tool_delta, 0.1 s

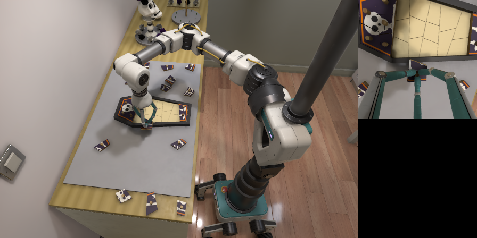R -155 843 606, 0 100 0, 86 -1 -50, 5, tips 0 -10 198, 7 4 199, -8 5 198. Base. Camera 920, 0 80 60, 100 1 0

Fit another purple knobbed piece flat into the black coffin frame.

R521444504501501502517t500519492i475485487m525485487 B500500500
